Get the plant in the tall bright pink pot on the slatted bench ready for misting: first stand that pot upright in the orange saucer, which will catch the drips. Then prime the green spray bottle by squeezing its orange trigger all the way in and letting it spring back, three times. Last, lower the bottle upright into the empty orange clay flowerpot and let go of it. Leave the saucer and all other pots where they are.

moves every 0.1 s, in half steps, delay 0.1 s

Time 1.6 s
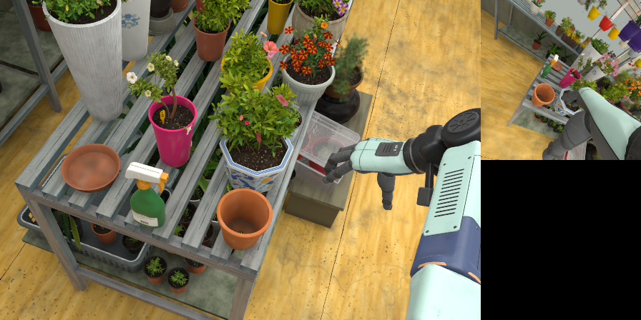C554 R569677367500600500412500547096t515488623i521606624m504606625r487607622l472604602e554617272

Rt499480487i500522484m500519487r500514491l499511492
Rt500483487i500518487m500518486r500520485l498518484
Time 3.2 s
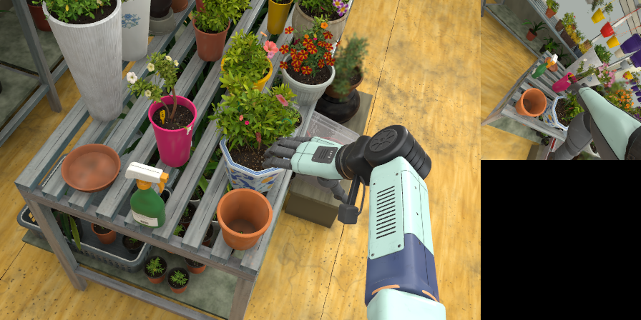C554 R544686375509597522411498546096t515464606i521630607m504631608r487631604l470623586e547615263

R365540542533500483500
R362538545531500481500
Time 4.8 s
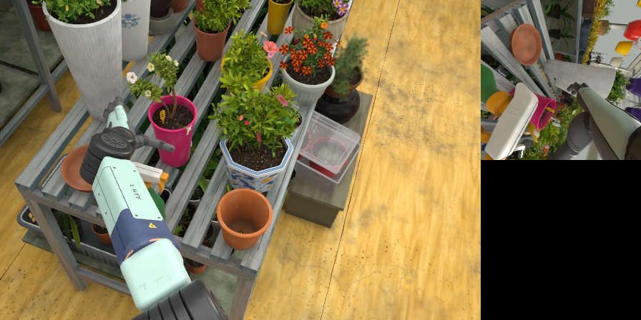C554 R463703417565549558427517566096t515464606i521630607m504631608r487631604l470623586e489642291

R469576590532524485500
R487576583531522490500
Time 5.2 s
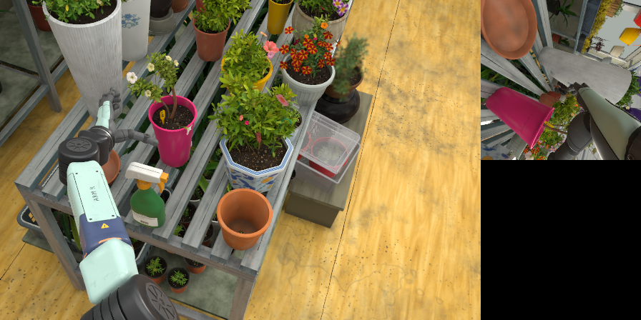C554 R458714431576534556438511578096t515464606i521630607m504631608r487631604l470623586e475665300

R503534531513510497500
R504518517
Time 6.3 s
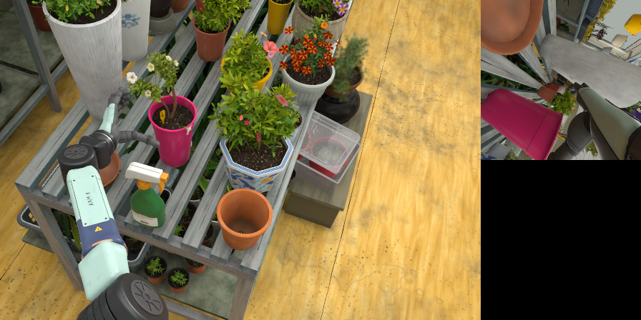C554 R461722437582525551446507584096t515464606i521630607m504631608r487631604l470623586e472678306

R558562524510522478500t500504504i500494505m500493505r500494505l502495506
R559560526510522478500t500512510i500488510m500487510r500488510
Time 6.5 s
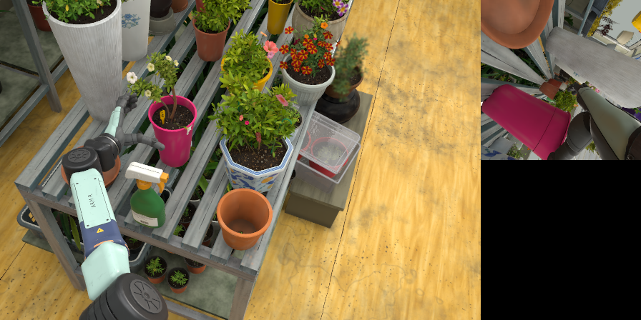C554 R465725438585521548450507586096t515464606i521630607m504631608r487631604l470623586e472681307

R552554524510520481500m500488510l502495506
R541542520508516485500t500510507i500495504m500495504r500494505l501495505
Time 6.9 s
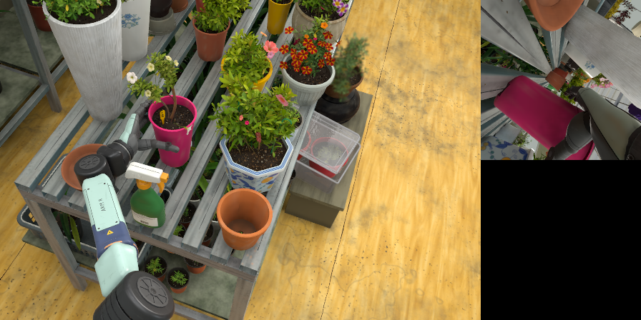C554 R474734442592509538461507592096t515475616i521619616m504619618r487619614l472617593e474695314

Rt500494496i500497502m500497502
Rt500499499i500497502
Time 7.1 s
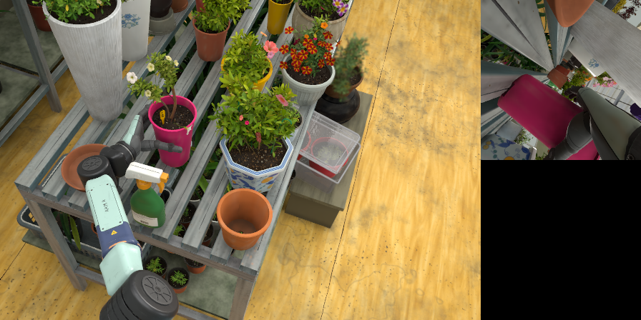C554 R476735443593506536464507593096t515476616i521617617m504618617r487617615l472614595e475699316

Rt500503502i500497503m500496503r500496503l500495504
Rt500504503i500496503m500496503
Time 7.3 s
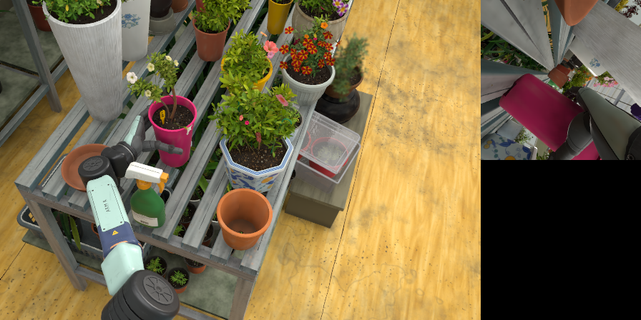C554 R476736443593505536464507593096t515473614i521616618m504617619r487617615l472614595e475700316

Rt500504502i500495503m500495503r500495503l500495504
Rt500504502i500493504m500495503r500495503l500492506
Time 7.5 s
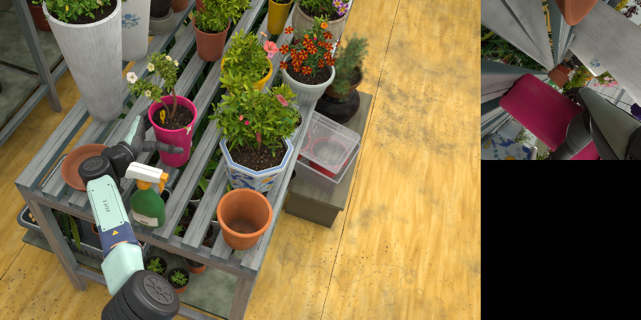C554 R476736443593505536464507593096t515477617i521614620m504614620r487615617l472610598e475700316

Rt500504502i500494503m500495503r500495503
Rt500503502i500494503m500495503r500495503
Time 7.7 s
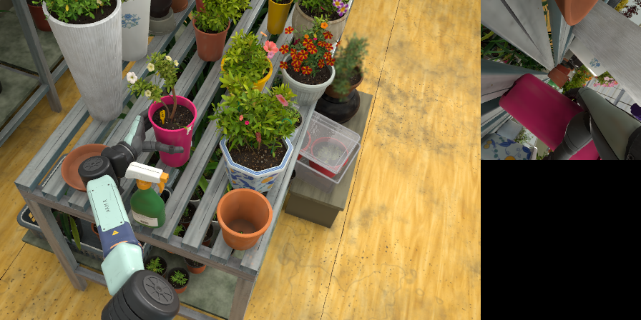C554 R476736443593505536464507593096t515479618i521611621m504612622r488612619l472607600e475700316

Rt500503502i500494502m500495502r500494502l500499501
Rt500504503m500495501r500494501
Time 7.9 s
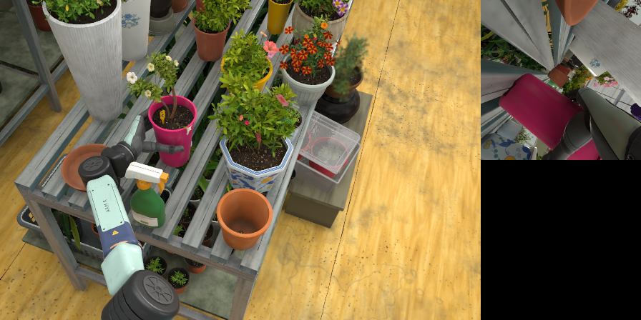C554 R476736443593505536464507593096t515481619i521607623m504609624r488609621l472603603e475700316

Rt500505503i500501500m500495501r500495500
Rt500506503m500495500r500496500l500499501
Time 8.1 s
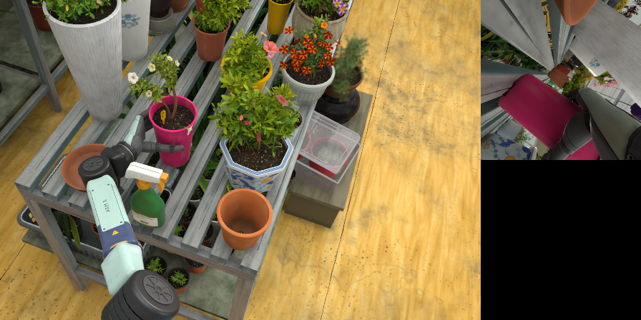C554 R476735443593505536464507593096t515483621i521604624m504605625r488605622l472603603e475700316

Rt500503501m500495500r500496500l500497502
Rm500496500r500495500l499500500
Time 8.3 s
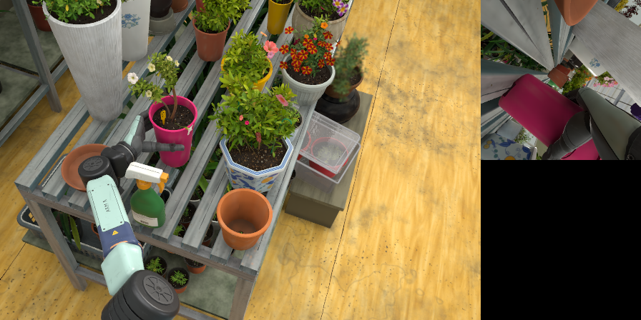C554 R476735443593505536464507593096t514484622i521607624m504602626r488602622l472603603e475700316

Rt500508502i500495501m500499500r500499500l500499500
Rt500522505i500488503m500495500r500498500
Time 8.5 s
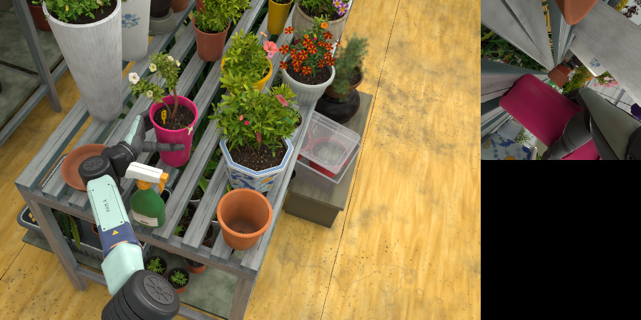C554 R476735443593505536464507593096t515485622i521608623m504601625r488601622l472601604e475699316

Rt501536505i500482504m500491500r500495501l500503498
Rt501538504i500483504m500488501r500493501l500504498
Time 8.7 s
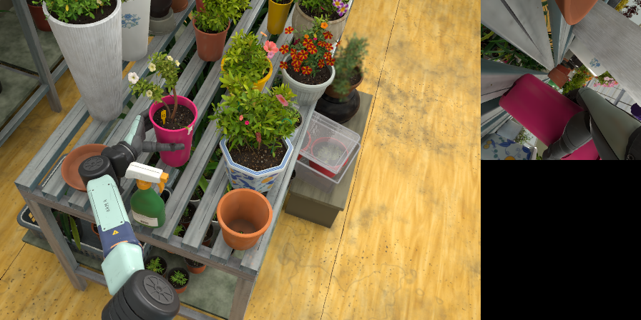C554 R476736443593505536464507593096t515490623i521604624m504601625r487602621l472601604e475699316

Rt501541502i500478504m500482499r500491501
Rt500539502
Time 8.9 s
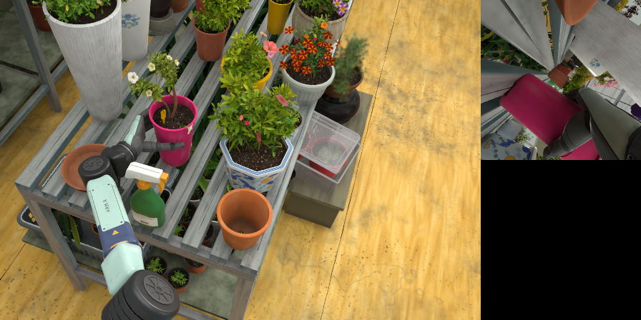C554 R476735443593505536464507593096t515492624i521604624m504602625r487602621l472604602e475699316

Rl500499500
Rm501482500l500499501
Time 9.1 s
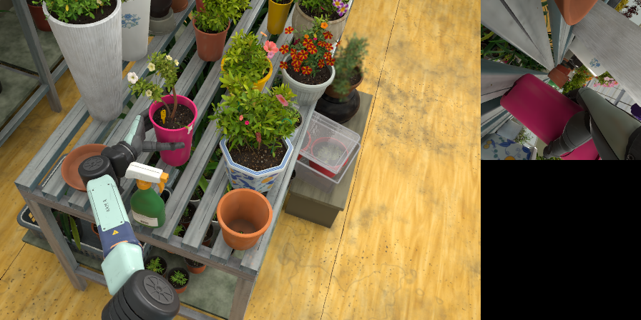C554 R476735443593506536464507593095t515492624i521604624m504601625r487602621l472605602e475699316

hold
Rl500501499
Rl500499500
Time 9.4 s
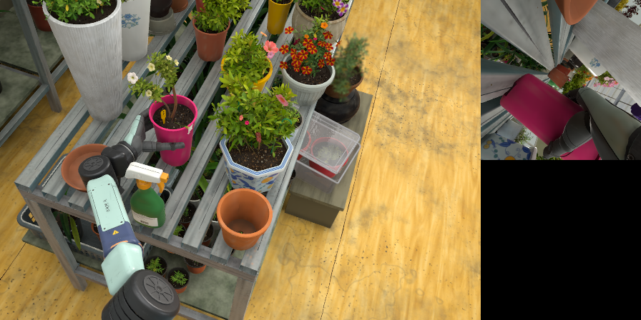C554 R476735443593506536464507593096t515491624i521604625m504601625r487602621l472605602e475699316

R497492500
R493480498500498500500t499539502r501490502l500501499
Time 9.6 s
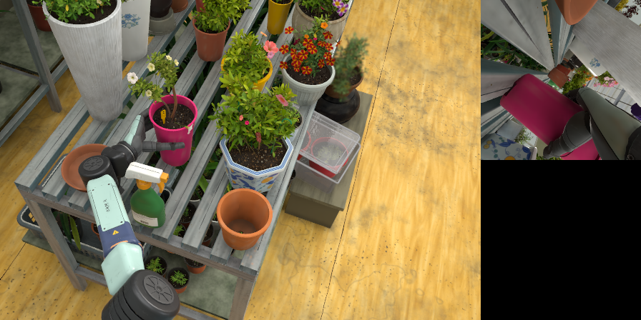C554 R476735443593506536464507593096t515491624i521604625m504601625r487602621l472604602e475699316

R474466488500490500500
R445454473502480499500
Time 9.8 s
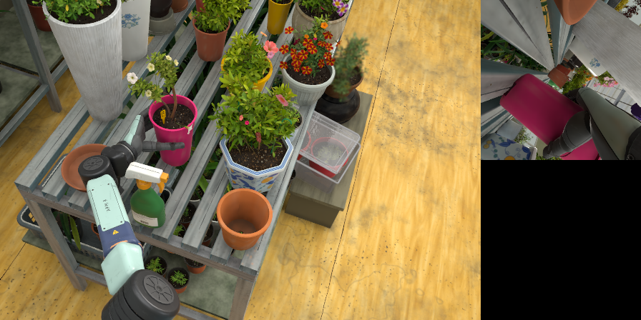C554 R476735443593506536464508593096t517491624i521604625m504601625r488602621l472604602e475699316

R417450458502468499500
R393448449501460502500t495538502r500492501
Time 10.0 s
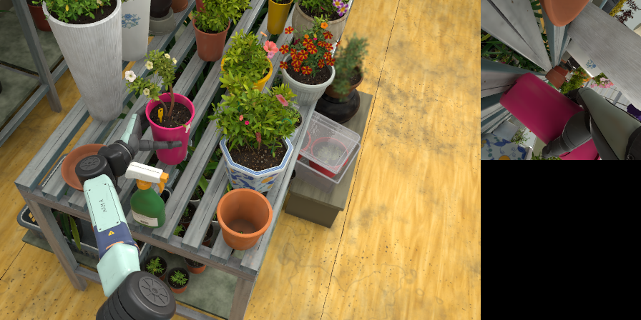C554 R471731441591505541458507591096t517491624i522603625m505601625r488601622l472605601e471693310

R381452447500454503500
R371458450498452501500
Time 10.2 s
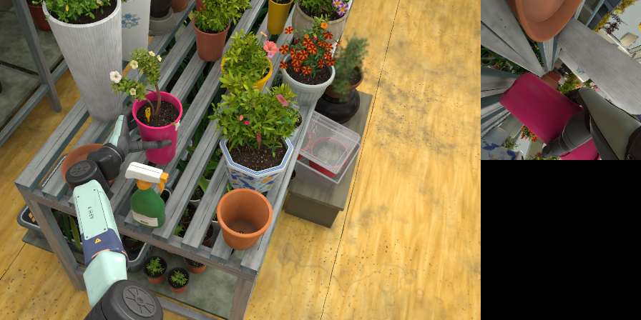C554 R462727437585505552448507585096t517491624i522603625m505601625r488601622l472605601e466687302

R369470454498452501500
R367476459500452500500
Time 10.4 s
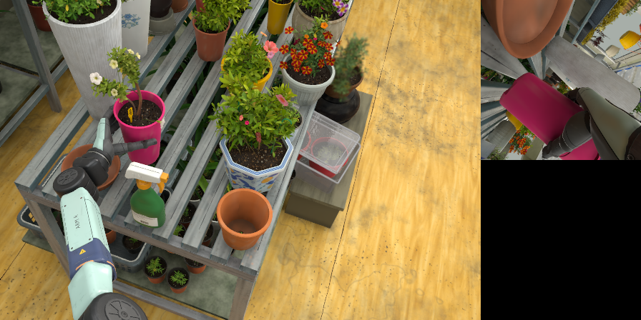C554 R454725435580506560440507579096t517491624i522603625m505601625r488601622l472605601e465685299

R376486459500456500500t494538502i499479504m500482500
R387494460500460500500e477496454
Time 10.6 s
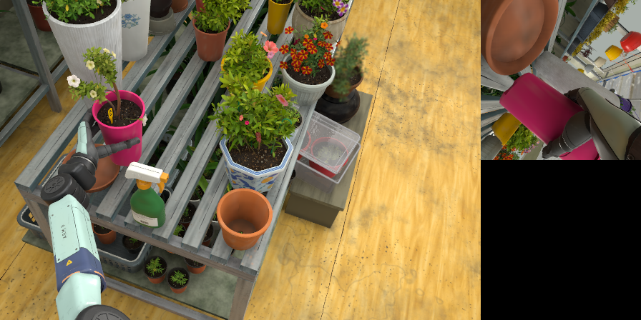C554 R443723432571506570430507571096t517491624i522603625m505601625r488601622l472605601e462683293

R410502466498468501500
R435504474498476501500
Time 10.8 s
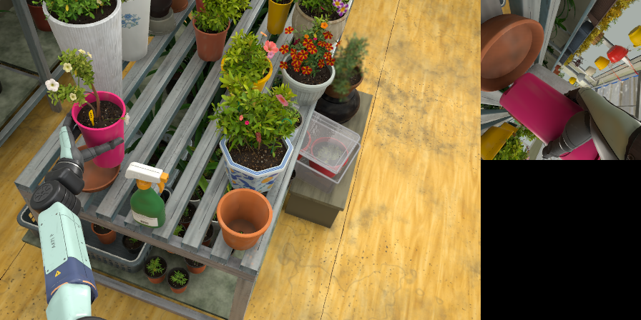C554 R433722429562506578422507562096t516491624i522604625m505601625r488601622l472605601e460683289

R462504483498484501500
R482502492500492500500
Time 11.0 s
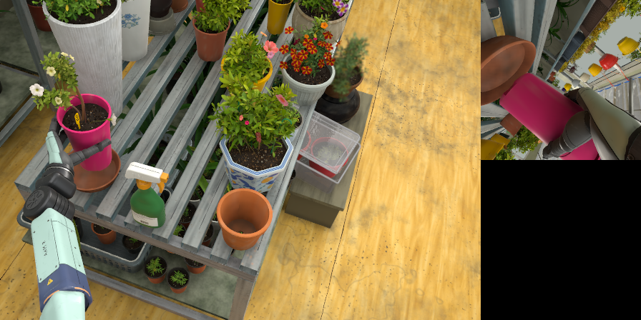C554 R426723426556506583417507555096t516491624i522604625m505601625r488601622l472605601e459683287

hold
Rt494538502r501491501
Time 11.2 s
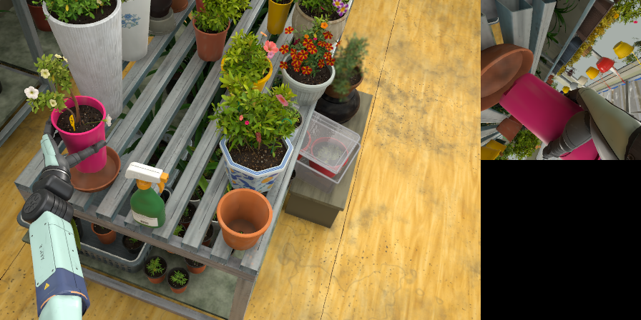C554 R424723425553507584415507553096t516491624i522603625m505601625r488601622l472605601e458683285

hold
hold
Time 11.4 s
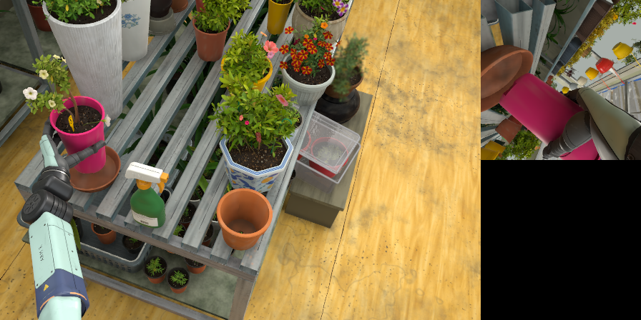C554 R424723425553506585415507552096t516491624i522603625m505601625r488601622l472605601e458684285

R500506500502500499500
R500516500
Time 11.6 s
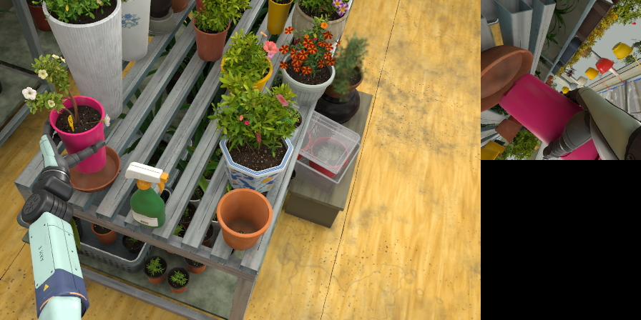C554 R424723425553506585415507552096t515491624i522603625m505601625r489601622l472605601e458684285

R498532501502500496500
R498542501503500495500
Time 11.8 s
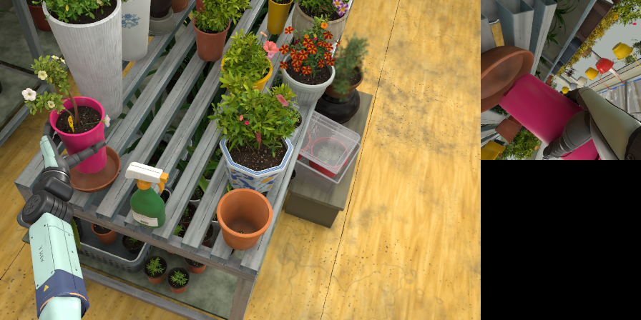C554 R424725425553506585415507552096t515491624i522603625m505601625r489601622l472605601e457686285

R500544500
R500538500
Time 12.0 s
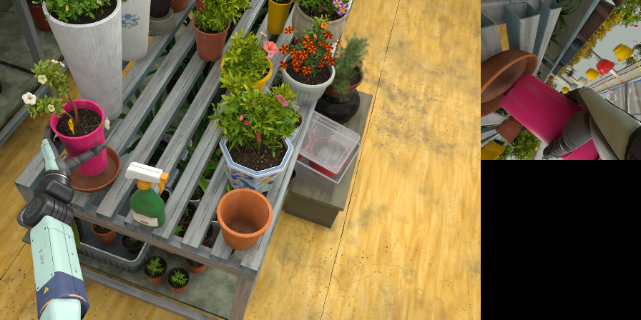C554 R424728426553504585415508553096t515491624i522603625m505601625r489601622l472605601e456689286

R500526500
R500520500
